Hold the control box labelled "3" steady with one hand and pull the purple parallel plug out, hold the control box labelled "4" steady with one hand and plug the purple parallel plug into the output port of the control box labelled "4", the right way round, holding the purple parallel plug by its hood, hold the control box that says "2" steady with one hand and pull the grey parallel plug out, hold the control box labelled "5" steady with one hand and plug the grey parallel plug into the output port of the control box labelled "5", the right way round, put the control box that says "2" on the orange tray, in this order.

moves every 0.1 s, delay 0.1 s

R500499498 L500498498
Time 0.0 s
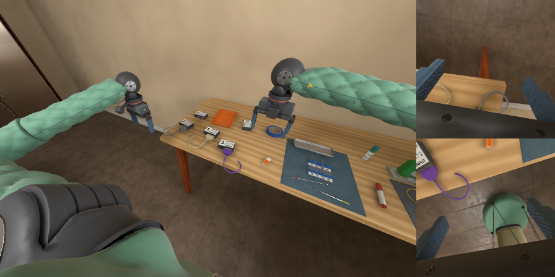C540 R561584361500600500584500446110e659544283 L422600393500600500416500554110e329577313

hold
Le503505505
Le505509507
Le505510507
Le505511506
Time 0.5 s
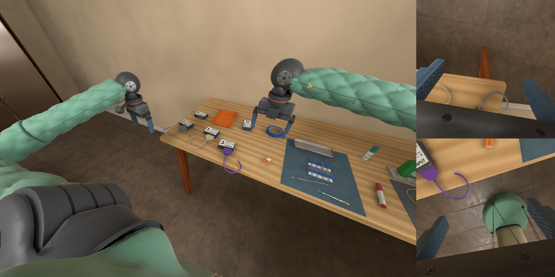C540 R561584361500600500584500446110e659544283 L422600393500600500416500554110e330580313

Le505510506
Le505510506
Le505511505
Le506511506
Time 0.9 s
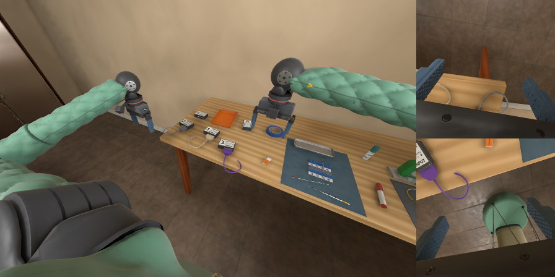C540 R561584361500600500584500446110e659544283 L422600393500600500416500554110e332586314

Le506511506
Le506512506
Le507512506
R500498499500500500465 Le507513506
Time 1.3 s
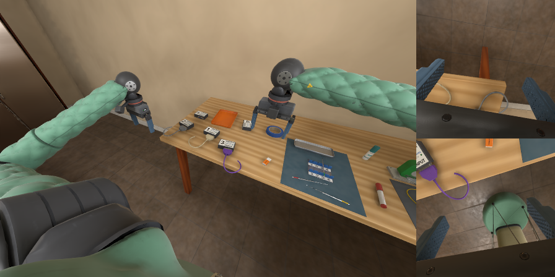C540 R561584361500600500584500446110e659544283 L422600393500600500416500554110e334593315

R499501500501500500500 L501506499501500498500
R496505502502499499500 L503518499503500495500
R492510505503498498500 L504532500505500491500
R490515508504498497500 L505543501506501488500
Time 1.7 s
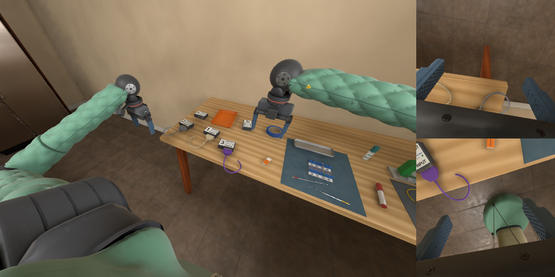C540 R560585362501600501584500446089e659544284 L422604393503600502416502554110e336601313

R489518509505498497500 L508549501506501487500
R489517510505498498500 L513548502506501488500
R489517509505498498500 L525539505503500492500
R490517509506498497500 L538527509499498498500
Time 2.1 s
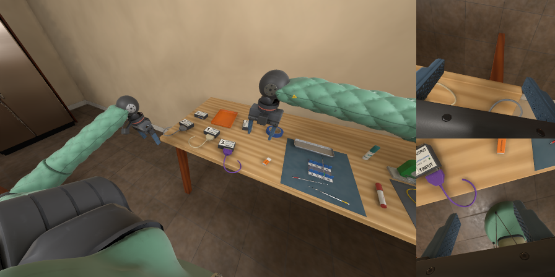C540 R556592366505600507586500449075e655547288 L426625394521597509418512556110e340619299

R490517510506497497500 L546514512496497503500
R488518510505497498500 L548506512494497505500
R489515508504498498500 L542501509494497505500
R493509505503499498500 L531499506495498504500
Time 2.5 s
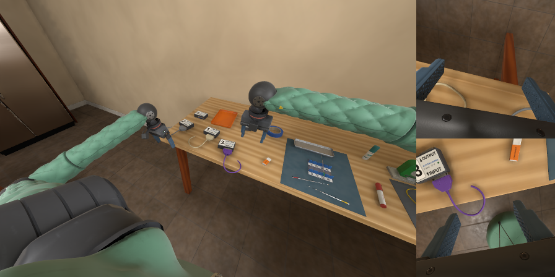C540 R550601371508599515588500452075e651550293 L444634399519598505416514552110e342612315

R494506502503499499500 L524498504496499503500
R495506502503499499500 L523497504497499503500
R495506503503499499500 L522497504497498503500
R495506504503499499500 L520498504497498503500
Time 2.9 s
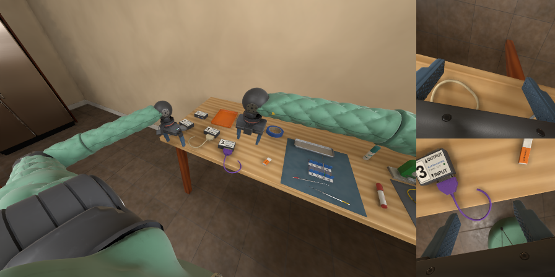C540 R548605373510598519589500454075e649551295 L456634402513599499414512549110e346599332

R495507503502499499500 L519499504497499502500e525519522
R495507503502499499500 L520499504497499502500e529529520
R495506503502499499500 L521499504496499503500
R495507503503499499500 L524499504496499503500
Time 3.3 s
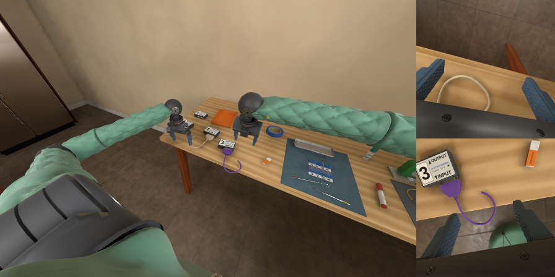C540 R545609376511597522589500455075e646552297 L465635404509599494412511547110e354602342

R494509505504498499500 L530500506495498504500
R492511506504498499500 L534500507495498504500
R491512507504499498500 L537500508494498505500
R490514507504498498500 L540500508493498505500
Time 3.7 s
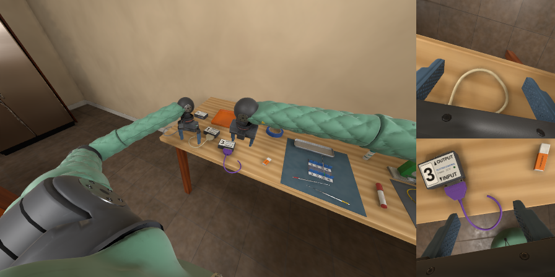C540 R542613378513595527590500457075e644554299 L477635407504599487410509544110e370612352

R489514508504498498500 L543500509493498505500e555511533
R490514508505498498500 L543500509494498506500e546492535
R490513507505498498500 L542499509494498506500e542482535
R490513507505498498500 L543499509493498505500e544481534
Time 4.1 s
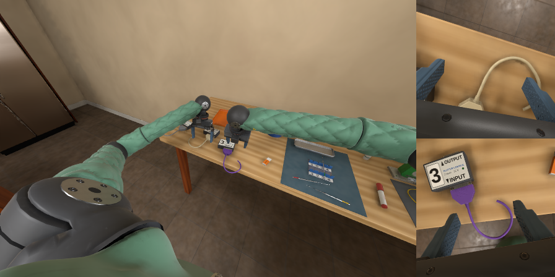C540 R538620382515593533591500460075e639557302 L495636411495597476409506540110e391616365

R488515508505498498500 L547500510492498505500e549480534
R488517509505498499500 L549500511492498505500e553479532
R489516509505498499500 L548499511492498505500e554479528
R489514508505498498500 L544499510492498504500e552480524
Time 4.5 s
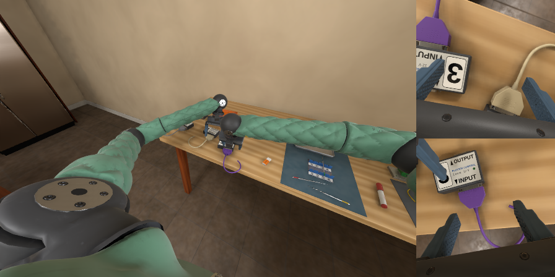C540 R533627386516590540593500462075e634560306 L515637416488593465407502537110e410607379

R489512507505498498500 L540499508493498504500e549483519
R492509505504498499500 L531499506495499503500e540488513
R495506503 L522498503497499502500e531492509
R497502501501499500500 L511498501e519496505
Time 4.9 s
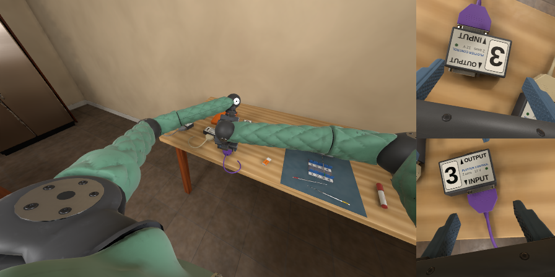C540 R528633390517587546594500465075e629563308 L531638420483587454406500535110e428599387

hold
R500498498501500500500 L500498499
hold
hold
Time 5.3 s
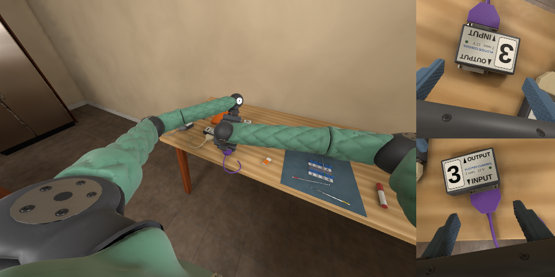C540 R527634390517587547594500466075e629564309 L534637421482587453406500534110e431597388

hold
hold
L500497498
R500497498
L499497498
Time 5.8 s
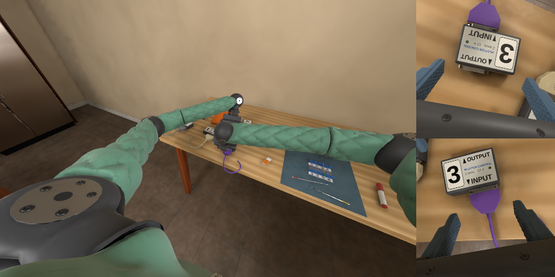C540 R527634390517587547594500465075e629564309 L534637421483587453406500534110e431597388

R500498498
hold
hold
R501504500 L500506495e505497502
R502511503 L498514490e498492502
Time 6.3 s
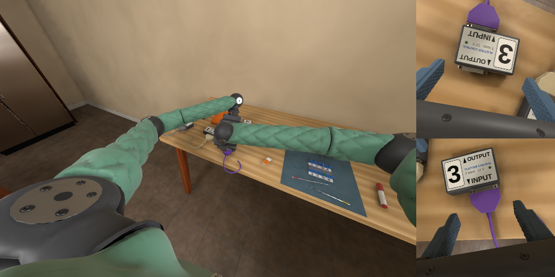C540 R527634390517587547594500465075e629564309 L534637421483587453406500534110e431597388

R502519506 L496519488e496489503
R503523508 L495522487e496488503
R504522508 L496517489e498491502
R504519508 L497513491e502495502
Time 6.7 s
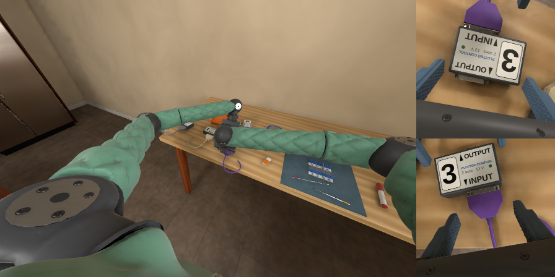C540 R528642393517587547594500465075e628568309 L532645416482587453406499534110e427592389

R504514506 L499505495e504499501
R503509505
R501504502 L500498498
L500499498499501500500
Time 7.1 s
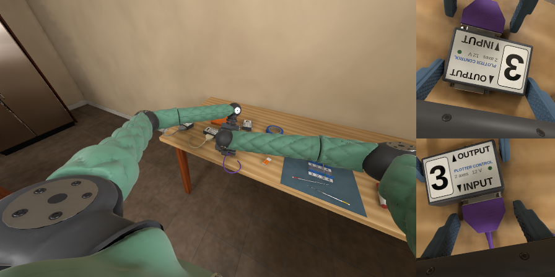C540 R530649396517587547594500465075e627572309 L532649414483587453406500534110e425590389

hold
L500498499500500500500
R500498498500500499460 L500498499501499500460
R500498498500500499460 L500498498500500500460
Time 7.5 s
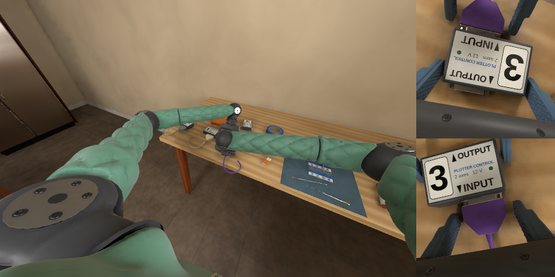C540 R530649397517587547594500465075e627572309 L531650414482586453406500535110e425590389

R500498499500500500460 L500498498500500500460
R500498499500500501460 L500498499500500500460
R500498499500500500460 L500498499500500500490
R500499499500500500490 L501498499500500500490
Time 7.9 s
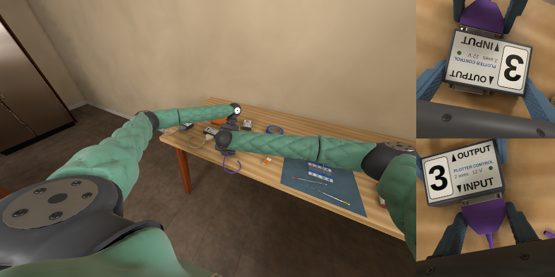C540 R530649397517587547594500466054e627572309 L531649414482586453406500535100e425590389

R500499498500500500490 L500498499501500500490
R500499496500500500490
R498498494 L500498499500500500500
R497498491
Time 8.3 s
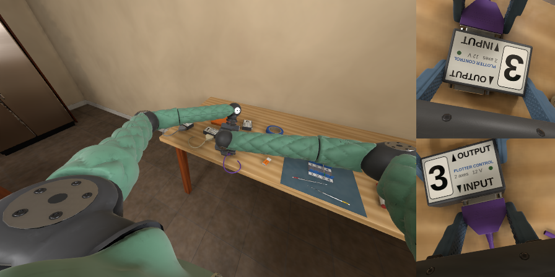C540 R530649396517587547594500466054e627572309 L531649414483587453406500535100e425590389

R496499487
R495499485
R494499485 L501498503
R497498490
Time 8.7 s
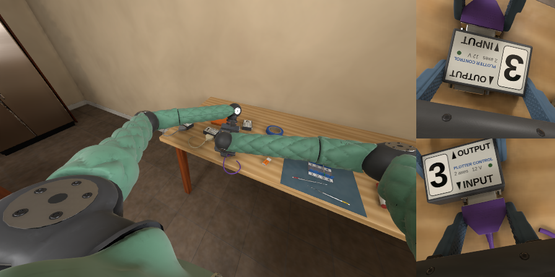C540 R529650394518586548594500466054e627572309 L531649414482586453406500535100e425590389

R499498494
hold
hold
hold
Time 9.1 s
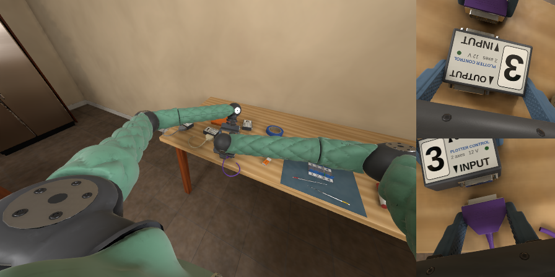C540 R528649391517587547594500466054e627572309 L532649414482586453406500535100e425590389

hold
L500498498500500500510
hold
hold
hold
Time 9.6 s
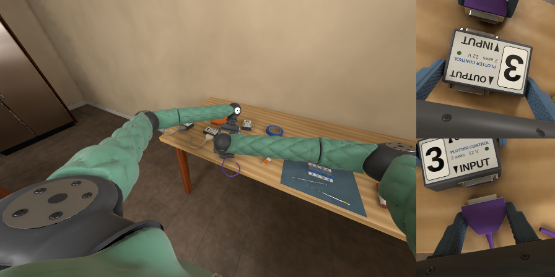C540 R528649391517587547594500466054e627572309 L531649414483586453406500535110e425590389

R500496499 L501496500
R500482499 L503484507e512491505
R500468499 L506472514e515476509
R502468499 L508467519502503499500e519472510
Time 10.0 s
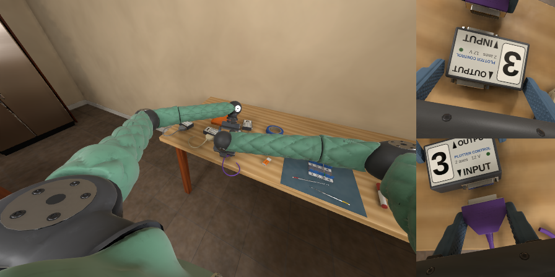C540 R528645391517587547594500466054e627570309 L532645416483586453406500535110e426588390

R504475500500498500500 L510469522505507498500e521470510
R510483503500494500500 L512481525509513496500e522476508
R517487507500489500500 L515490530513520493500
R521491508500487500500 L516497529514523491500
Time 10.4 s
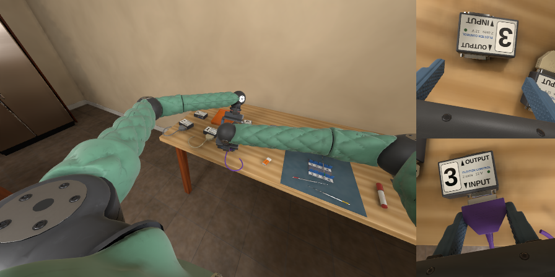C540 R531635392515587548596500472054e631564308 L537636427481591464412501548110e432575394

R522495508501486500500 L515500528514523490500
R520496508501486500500 L516501527513524489500
R520496508500486500500 L517501526512524488500
R521497508500486500500 L517501526511524486500
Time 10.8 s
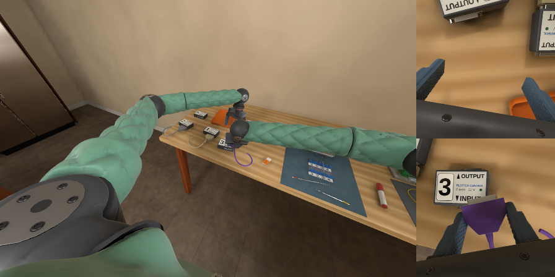C540 R539634396504586550600500492054e639560301 L543636440487598488435501576110e435573395

R522497508500486501500 L518501526510524485500
R522498508500486501500 L518500525509523485500
R522498508501486500500 L519500524507524484500
R521498508501486500500 L519500523505524483500
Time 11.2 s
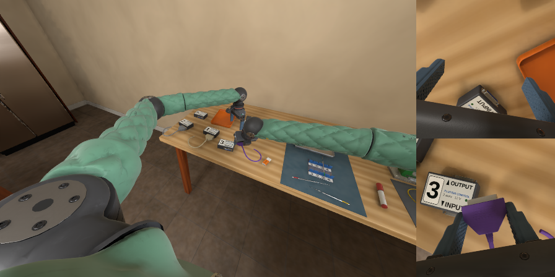C540 R549634401493587550599500513054e647559295 L551637452507600502465500594110e433574394

R521497508500486500500 L519500523504523483500
R521497508500486500500 L518500522503523483500
R522497507500487500500 L518500520501523482500
R520497506500488500500 L517499517500521484500
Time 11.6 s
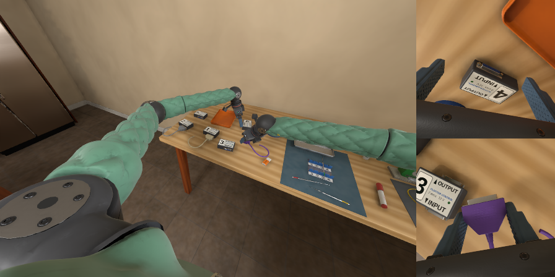C540 R558633405483586547594500534054e652557289 L559637462532595499501501600110e434579393

R516497505500489500500 L514499515500518487500
R513498504500492500500 L511498511499514489500
R509498502500495500500 L507498506499509493500
L503498503500504496500
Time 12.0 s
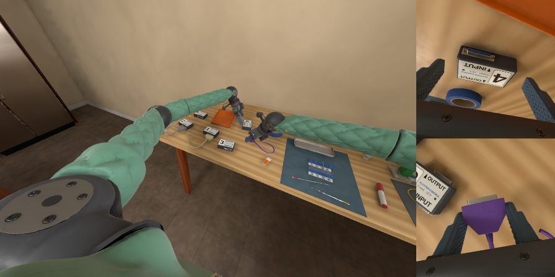C540 R564633407476587544588500547054e655557286 L564638468547588488525500597110e440585393

R501498498501499500500 L501498499500501499500
L500498498
L501498498500500500500
hold
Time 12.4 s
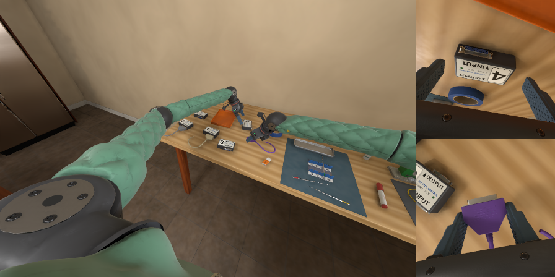C540 R565633407476586544587500549054e655558285 L565637469548587486528500596110e442586393

L503506497
L506513496500499500500
L509519495e521509499
L511521495
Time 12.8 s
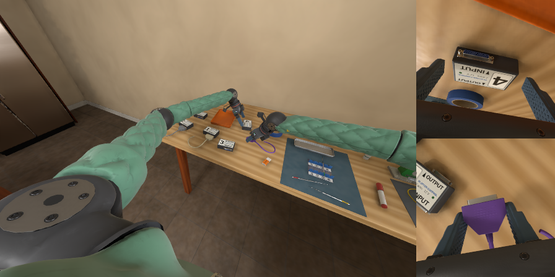C540 R565633407476586544587500548054e655558285 L567642468548586486527500596110e443588392

L510516495
L508511496
L504504498
hold
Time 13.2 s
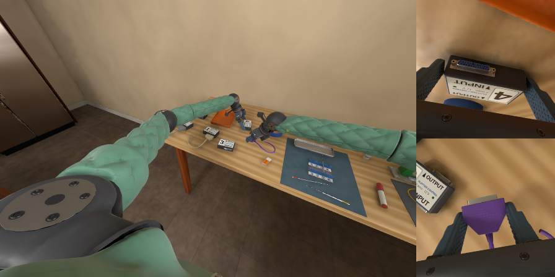C540 R565633407476586544587500548054e655558285 L571649467548586486527500596110e447591392

L499498498
hold
R500498499 L500498499500499500460
L500498499500499500460
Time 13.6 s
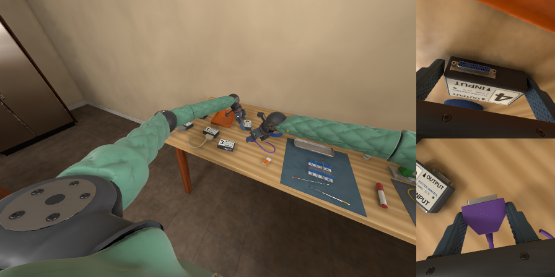C540 R565633407476586544587500548054e655558286 L571649467548586486527500596110e447591392

L500498498500500500460
L500498498501500500490
L500495498501500500490
R498498501 L500482499500500500490
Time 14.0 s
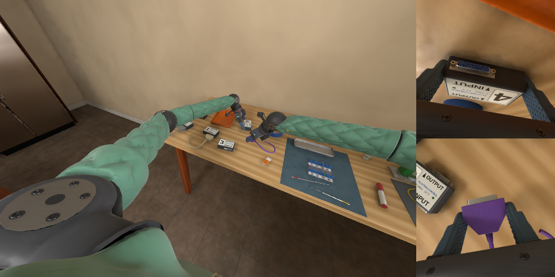C540 R565633408476586544587500548054e655558286 L571649467549586487526500597100e446591392

R497499504 L500467498500501500500
R495498507 L498463494500504500500
R494498509 L495469489500508500500e507489503
R494498509 L490480479500514500500e503494502
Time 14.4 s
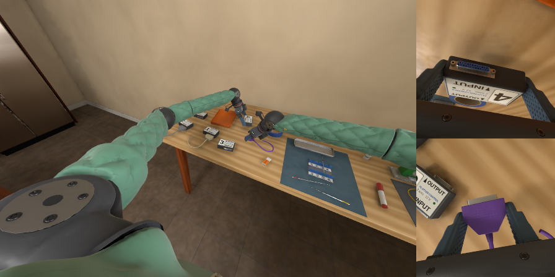C540 R563633410476586544587500549054e653558287 L570638465548587485530500595100e445587392

R494499508 L485487472500520500500e499499500
R496499505 L483493469500523500500e500504499
R498498503 L483495468499524500500e501504499
R499498501 L482496468499524500500e501504499
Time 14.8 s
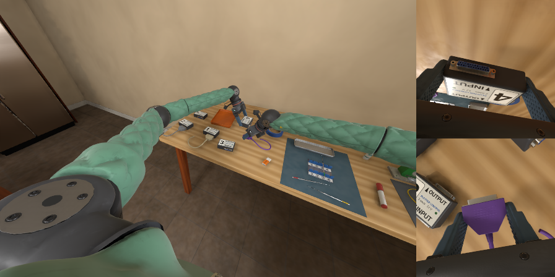C540 R561633414476586544587500548054e651558291 L564634454541587472557499582100e439585392

L482496469499524500500e502504499
L484497472500522500500e504503500
L486498475500519500500e504503500
L489497481499514500500e506503500
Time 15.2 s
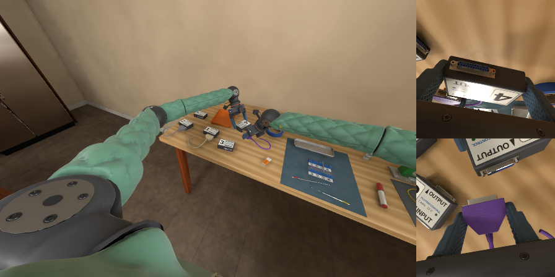C540 R561633414476586544587500548054e650558291 L556633442530587460581499559100e435585392

L493498487499509500500
L497498492500505500500
hold
L500498498
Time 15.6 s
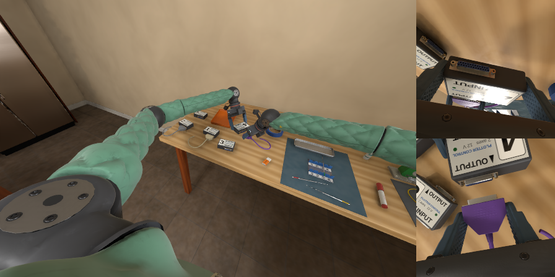C540 R561633414476586544587500548054e650558291 L553633437525586456587500549100e433585392

hold
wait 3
R501498498 L501497498
hold
hold
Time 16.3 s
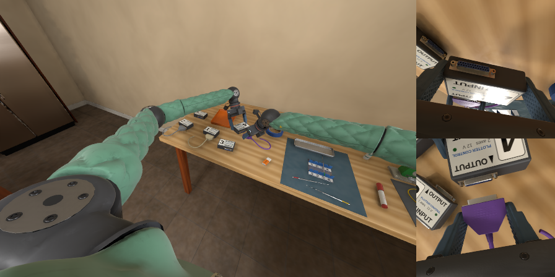C540 R561633414476586544587500548054e650558291 L553633437525586456587500549100e433585392

hold
R499498500 L500498499
R498498502
R497498503
R497498504500499500500
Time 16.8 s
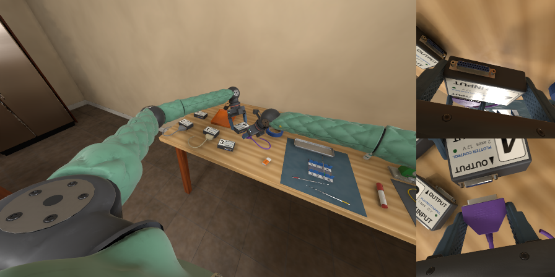C540 R561633415476586544587500548054e650558292 L554633437525586456587500549100e433585392

R498498503
R499498502500500499500
R498498502
R498498502500500500500
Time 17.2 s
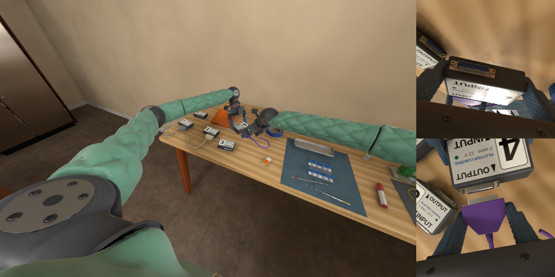C540 R560633417476586544587499549054e648558293 L554633437525586456587500549100e433585392

R498498502
R498498503 L501498498
R498498503 L502498497499500500500
R498498502501500501500 L502498495
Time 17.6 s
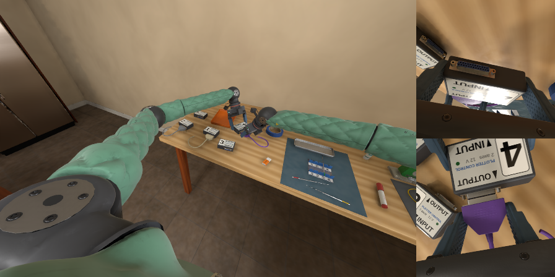C540 R559633419476587544587500549054e647559295 L554633437525587456587500549100e433585392

R497498503 L503497494499499499500
R497498504 L503497493498499499500
R496497505502500500500 L504497492
R496498506 L505498491498499499500
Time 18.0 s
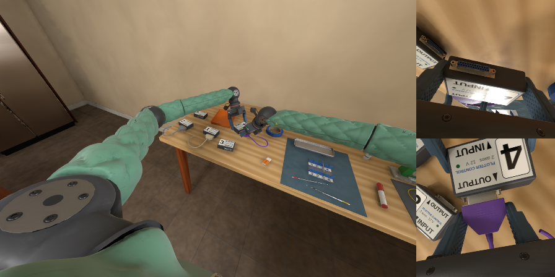C540 R558633419475586544587500549054e646559295 L553633437525586456587500550100e433585392

R495498506502501501500
R495498506 L506498490497499499500
R495498506503500501500
hold
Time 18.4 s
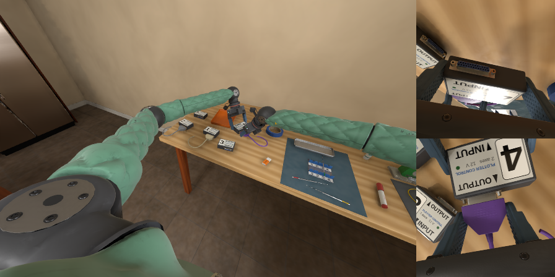C540 R558633420475586544587500549054e646559295 L554632437525586456586500550100e433585392

hold
hold
R497498502501500500500 L504499492498500499500
R499498500500500500500 L503499495498501499500
R499498499500500500500 L501499497
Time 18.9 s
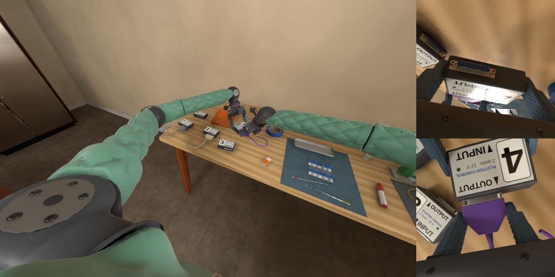C540 R558633420475586544587500549054e646559295 L554632437526586456587500550100e433585392

R500498498500500500500 L500499499500501500500
R501498497
R501498496 L499498500
L498498501501501500500
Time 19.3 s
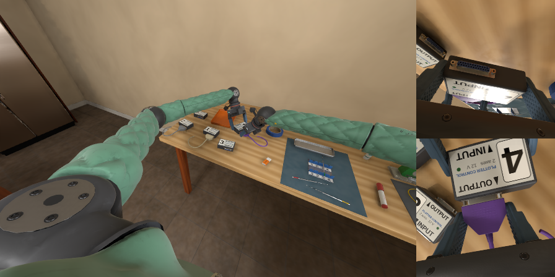C540 R558633420476587544587500549054e646559295 L554633437526585455587500549100e433586392

R501497497499500499500 L498497501
hold
hold
hold
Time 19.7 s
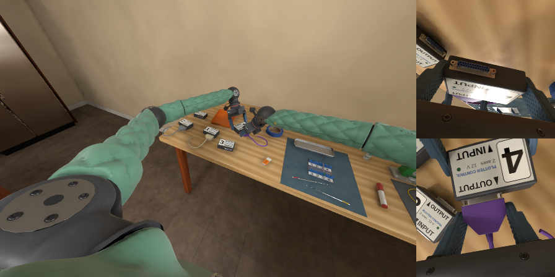C540 R558633420476587544587500549054e645559296 L554633437526585454587500549100e433586392

R501498497500499500521 L500498500500500500500
R501498498 L500498499
R500498498500500500500 L500498499500500500500
hold
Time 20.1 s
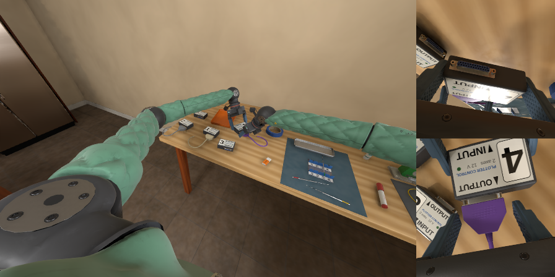C540 R558633420476587543587500549075e645559296 L554633437526585454587500549100e433586392

L500497498
hold
hold
hold
R504484491
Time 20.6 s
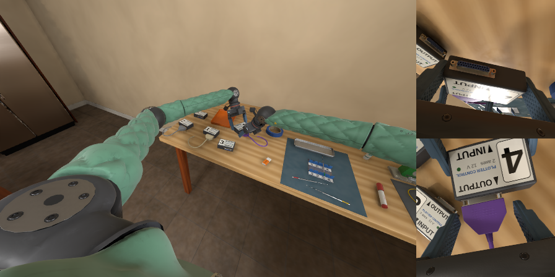C540 R558633420476587543587500549075e645559296 L554633437526585454587500549100e433586392

R507470484
R502467484501503500500
R492473489500507500500 L501497499500499500500
R474484496500513500500 L503498505499494500500
